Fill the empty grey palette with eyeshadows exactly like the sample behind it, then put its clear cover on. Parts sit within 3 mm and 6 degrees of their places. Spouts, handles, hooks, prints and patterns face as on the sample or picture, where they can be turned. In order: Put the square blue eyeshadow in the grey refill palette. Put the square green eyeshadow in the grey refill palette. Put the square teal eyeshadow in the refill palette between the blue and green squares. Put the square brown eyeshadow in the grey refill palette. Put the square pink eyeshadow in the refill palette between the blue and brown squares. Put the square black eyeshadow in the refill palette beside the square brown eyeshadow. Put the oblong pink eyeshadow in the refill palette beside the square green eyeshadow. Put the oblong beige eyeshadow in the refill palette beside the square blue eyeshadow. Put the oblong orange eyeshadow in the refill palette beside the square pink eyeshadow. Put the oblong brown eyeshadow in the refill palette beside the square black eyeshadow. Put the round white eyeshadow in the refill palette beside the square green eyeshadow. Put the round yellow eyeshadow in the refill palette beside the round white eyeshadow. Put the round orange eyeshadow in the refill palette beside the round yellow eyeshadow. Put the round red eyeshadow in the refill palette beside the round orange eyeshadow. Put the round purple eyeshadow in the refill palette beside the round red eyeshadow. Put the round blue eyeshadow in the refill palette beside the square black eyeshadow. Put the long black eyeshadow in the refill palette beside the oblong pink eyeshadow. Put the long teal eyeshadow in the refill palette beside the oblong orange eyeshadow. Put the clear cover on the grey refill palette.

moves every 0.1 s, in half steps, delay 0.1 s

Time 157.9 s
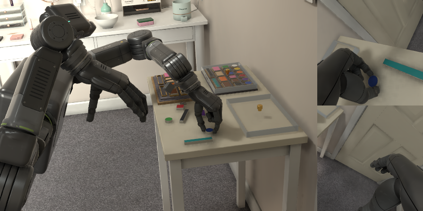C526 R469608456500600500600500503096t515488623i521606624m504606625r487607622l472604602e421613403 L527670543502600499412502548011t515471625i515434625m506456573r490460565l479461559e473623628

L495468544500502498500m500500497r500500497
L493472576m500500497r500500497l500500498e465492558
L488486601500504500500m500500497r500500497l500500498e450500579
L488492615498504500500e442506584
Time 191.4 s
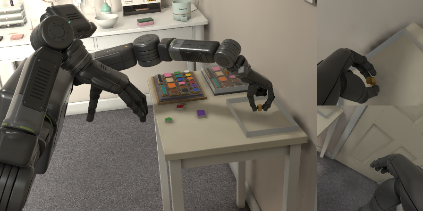C526 R469608456500600500600500503096t515488623i521606624m504606625r487607622l472604602e421613403 L572664564499600500401499487016t515469625i523437625m506438625r490460566l479461560e480621604

Lt500495500i500505500m500499500
Lt500500499i500505500m500499499
Li500505500
Lt500494498i500501499m500504499
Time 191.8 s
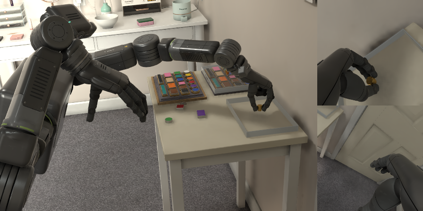C526 R469608456500600500600500503096t515488623i521606624m504606625r487607622l472604602e421613403 L572664564499600500401499487013t515467625i524442626m506438625r490460566l479461560e480621604

Lt501488498i499502499m500506499r500500498l500500498
Lt501489498i500500499m500504499r500500497
L498488504i499503499m500505499l501500497
L498470504t501490497m500506498r500500497
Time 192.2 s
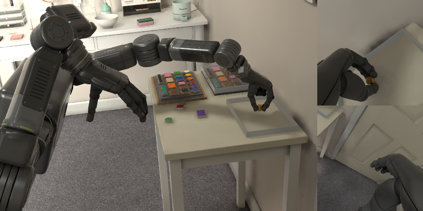C526 R469608456500600500600500503096t515488623i521606624m504606625r487607622l472604602e421613403 L572664564499600500401499487011t515465625i524441625m507438626r491460563l479461558e480621604

L491448509t500491497r499500497l501499497
L478432520t500490497i499504498m499507497
L459436541r500500497l500500498
L438458563500502498500t500489497l500500498
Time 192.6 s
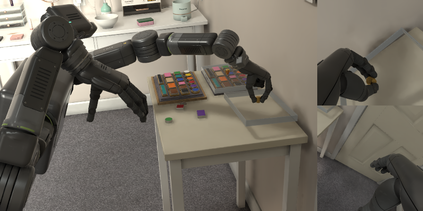C526 R469608456500600500600500503096t515488623i521606624m504606625r487607622l472604602e421613403 L570655566499600500401499487010t515465625i523442625m506439626r490460560l479460555e479617605

L426480580t501488497i500505499m500507497r500499497l500500498e458486618
L422492583t501488496m500508496l500499498e450490615
L420496583l500499498e445494606
L418498583r500499499e442502600
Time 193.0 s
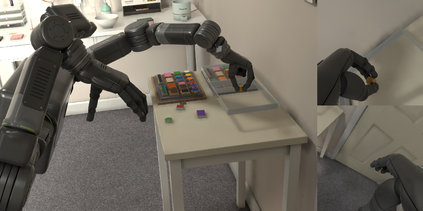C526 R469608456500600500600500504096t515488623i521606624m504606625r487607622l472604602e421613403 L556652580501600500401501488009t516465625i524442625m506439626r490459557l479460552e472613626

L420498581e439508592
L420496583e433510587
L420496583r499499499l500499499e426510584
L420496583e425512576
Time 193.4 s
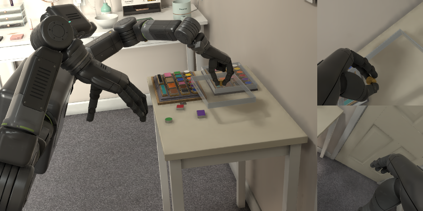C526 R469608456500600500600500503096t515488623i521606624m504606625r487607622l472604602e421613403 L541652596501600500401501488009t516465625i524442625m506439625r490458557l478459551e460614645

L422498583500502500500e421518571
L422496581e418520565
L422498583e412520560
L422496581
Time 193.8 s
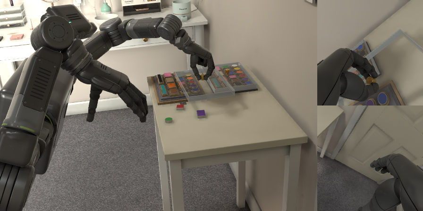C526 R469608456500600500600500503096t515488623i521606624m504606625r487607622l472604602e421613403 L526652612501600500401501489009t516465625i524442625m506439625r490457556l478458551e444617659

L422498581
L422500579
L429500572
L438502563
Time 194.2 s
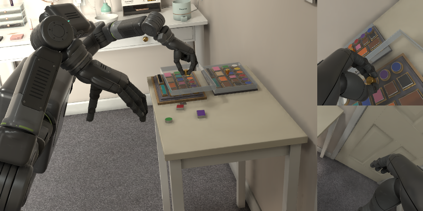C526 R469608456500600500600500503096t515488623i521606624m504606625r487607622l472604602e421613403 L512652627501600500401501489009t516465625i524442625m506439625r490457556l478458551e426622669

L454510545
L473518527
L487518511
hold
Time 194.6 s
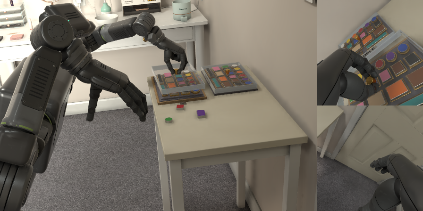C526 R469608457500600500600500503096t515488623i521606624m504606625r487607622l472604602e421613403 L504655635501600500401501489009t516465625i524442625m506439625r490457556l478458551e414627673

hold
hold
hold
hold
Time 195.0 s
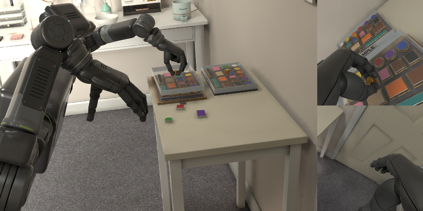C526 R469608457500600500600500503096t515488623i521606624m504606625r487607622l472604602e421613403 L504656636501600500401501489009t516465625i524442625m506439625r490457556l478458551e413628673

L500496498t499489496m500508496r500499500
hold
L500496498500500498500
hold
hold
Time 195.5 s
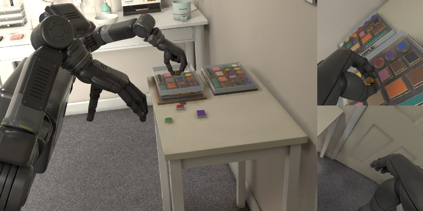C526 R469608457500600500600500503096t515488623i521606624m504606625r487607622l472604602e421613403 L504656635501600500401501489009t515465624i524443625m507439625r490457556l478458551e414628673

hold
Lt500488497m500505498l501501502
hold
hold
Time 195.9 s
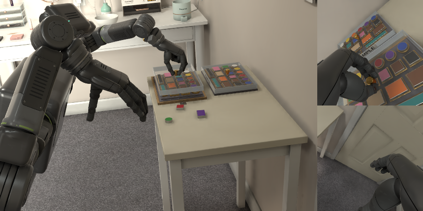C526 R469608457500600500600500503096t515488623i521606624m504606625r487607622l472604602e421613403 L504656635502600500401502489009t515465625i524443625m507439625r490457556l478459551e413628673

Lm499507497l501501501
hold
Lm499506498
hold
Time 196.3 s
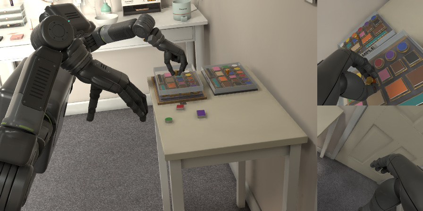C526 R469608457500600500600500503096t515488623i521606624m504606625r487607622l472604602e421613403 L504656635502600500401502489009t515465625i524443625m506438626r490457556l479460552e413628673

hold
hold
L498500498
L498502498
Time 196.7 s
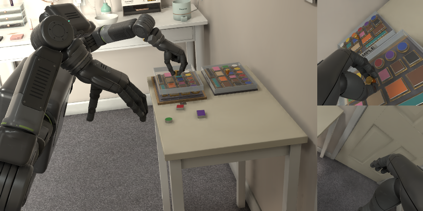C526 R469608457500600500600500503096t515488623i521606624m504606625r487607622l472604602e421613403 L504656635502600500401502489009t515464625i524443625m506438626r490457556l479460552e413628673

L498506498502502498500
L498504500
L496506498
L496504498
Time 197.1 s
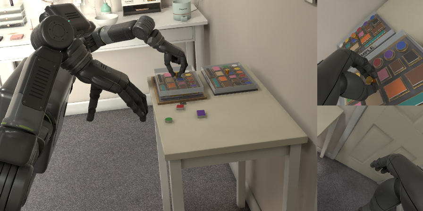C526 R469608457500600500600500503096t515488623i521606624m504606625r487607622l472604602e421613403 L504657635502600501401502490009t515464625i524443625m506438626r490457556l479460552e413628673

hold
L498498500500500498500
hold
hold
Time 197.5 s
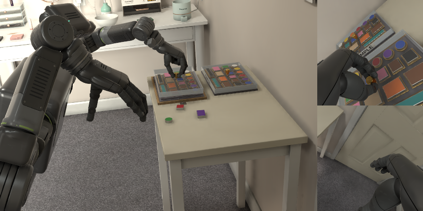C526 R469608457500600500600500503096t515488623i521606624m504606625r487607622l472604602e421613403 L504658635503600501401503490009t515464625i524443625m506438626r490457556l479460552e413628673

L498498500500498498500
L498500500502496498500
L498502500
L498504500
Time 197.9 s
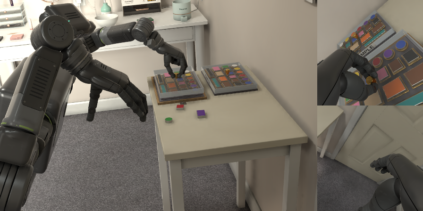C526 R469608457500600500600500503096t515488623i521606624m504606625r487607622l472604602e421613403 L504659635504600502401504488009t515464625i524443625m506438626r490457556l479460552e412629673

L498506500
L498508500
L498506500
L498506500
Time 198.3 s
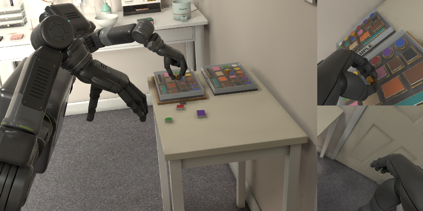C526 R469608457500600500600500503096t515488623i521606624m504606625r487607622l472604602e421613403 L504660635504600502401504488009t515464625i524443625m506438626r490457556l479460552e412629673

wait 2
L498500500t500492498i499503499m500505498l500501501
Lt500497499i500501499m500502499l500500501
Lt500501500i500499500m500499500l500499500
Lt500501500i500499500m500499500l500499500
Lt500502500i500498500m500498500
Lt500503500i500497500m500498500
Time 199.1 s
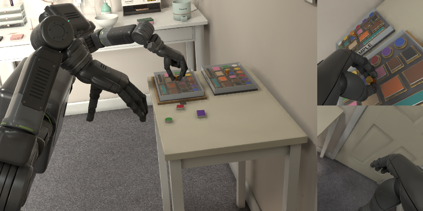C526 R469608456500600500600500503096t515488623i521606624m504606625r487607622l472604602e421613403 L504661635504600502401504488011t515465625i524442625m506436626r490457556l478459553e412629673

Lt500508500i500493500m500494500r500501501
Lt500515499i500489500m500490499r500500503l501501504
Lt500522499i500485500m500487499r500501504
Lt501521499m500491499r500504505
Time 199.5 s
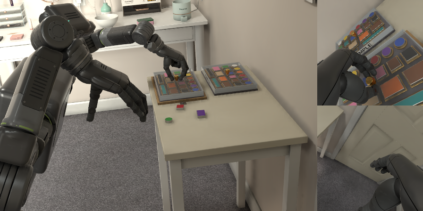C526 R469608456500600500600500503096t515488623i521606624m504606625r487607622l472604602e421613403 L504661635504600502401504488023t515471624i524435625m506430626r490457558l478460553e412629673

Lt501516499m500497500r500502505l500500502
Li499498500r500501504l500500502
Lt500504500r500499503
Lt500499501r500500502l501500502
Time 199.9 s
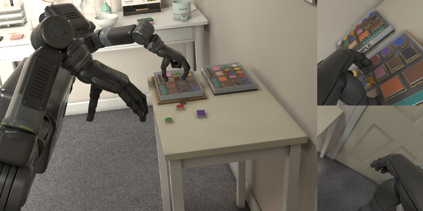C526 R469608456500600500600500503096t515488623i521606624m504606625r487607622l472604602e421613403 L504661635503600502401504488054t516492623i524423625m506423625r490460564l478461557e412629673

Lt499497501
Lt499495501
Lt499494501
Lt499493501
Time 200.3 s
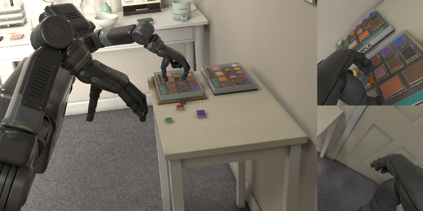C526 R469608456500600500600500503096t515488623i521606624m504606625r487607622l472604602e421613403 L504661635503600502401504488053t515491624i523423625m506423625r490460566l479461559e412629673

Lt500493500
Lt500493500
Lt500494500
Lt500495500
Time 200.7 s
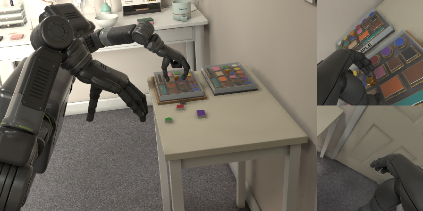C526 R469608456500600500600500503096t515488623i521606624m504606625r487607622l472604602e421613403 L504661635503600502401504488047t515485624i523423625m506423625r490460566l479461559e412629673

hold
hold
L500498500
hold
L498492500
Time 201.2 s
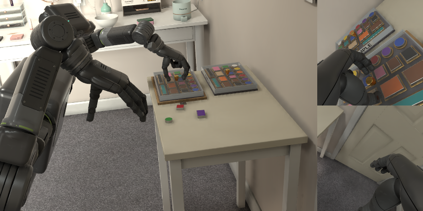C526 R469608456500600500600500503096t515488623i521606624m504606625r487607622l472604602e421613403 L504661635503600502401503488044t515482624i523423625m506423625r490460566l479461559e412629673

L496470500t500499500
L494442501t500501500
L479414506t500502500
L462398512
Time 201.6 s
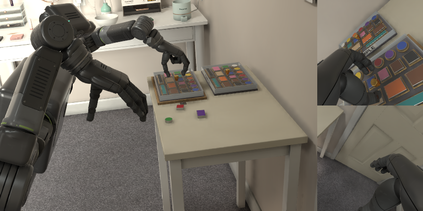C526 R469608457500600500600500503096t515488623i521606624m504606625r487607622l472604602e421613403 L503654635504600502401504488043t515481624i523423625m506423625r490460566l479461559e413628673

L444394516
L435402519t500501500
L440422517
L454446513
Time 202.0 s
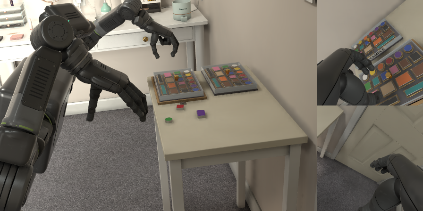C526 R469608456500600500600500503096t515488623i521606624m504606625r487607622l472604602e421613403 L493635638504600502401504488045t515483624i523423625m506423625r490460566l479461559e410626673

L475470507
hold
hold
L498498500
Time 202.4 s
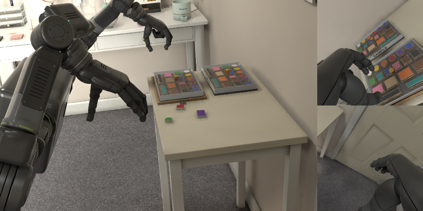C526 R469608456500600500600500503096t515488623i521606624m504606625r487607622l472604602e421613403 L489630640504600502401504488045t515483624i523423625m506423625r490460566l479461559e408626673

hold
hold
hold
hold
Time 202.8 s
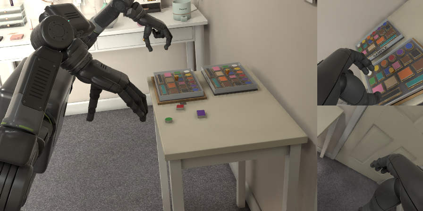C526 R469608457500600500600500503096t515488623i521606624m504606625r487607622l472604602e421613403 L489630640504600502401504488045t515483624i523423625m506423625r490460566l479461559e408626673

hold
hold
hold
hold
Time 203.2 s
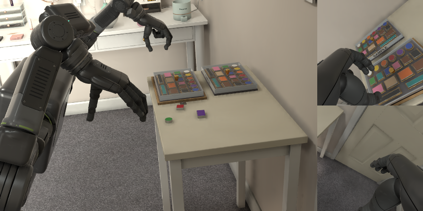C526 R469608457500600500600500503096t515488623i521606624m504606625r487607622l472604602e421613403 L489630640504600502401504488045t515483624i523423625m506423625r490460566l479461559e408626673

done
